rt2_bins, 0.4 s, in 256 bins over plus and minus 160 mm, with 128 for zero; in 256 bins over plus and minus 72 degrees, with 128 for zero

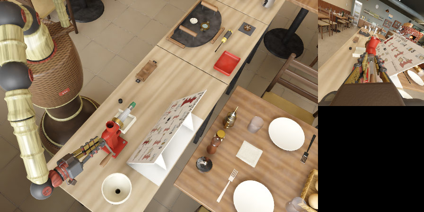R 617 -40 176, -17 96 -23, 87 25 42, 22. Base. Camera 1095 -172 1328, -35 35 -87, 63 77 5

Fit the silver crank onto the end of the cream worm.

0 129 127 128 120 155 127 238 128 128 128
